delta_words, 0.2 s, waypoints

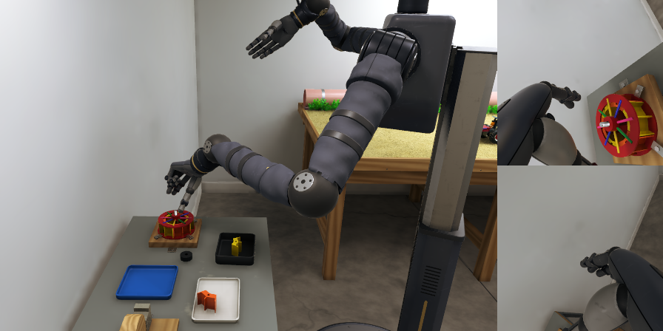R 28 109 1318, -72 47 -51, -36 38 85, 96, tips 15 -12 123, 21 106 124, 4 106 125, -13 107 122, -28 104 102. L -191 498 989, -49 85 -19, 38 1 -93, 96, tips 15 12 123, 23 -106 124, 6 -102 125, -10 -40 66, -21 -39 59. Camera 1468, 1 37 93, 100 -2 0

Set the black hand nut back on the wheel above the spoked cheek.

R right 0 tipaway 0 L right 4 up 7 near 10 tipaway 1 ccw 6 tipright 3 close 17t500486501i500513501m500510500r500501500l500500500
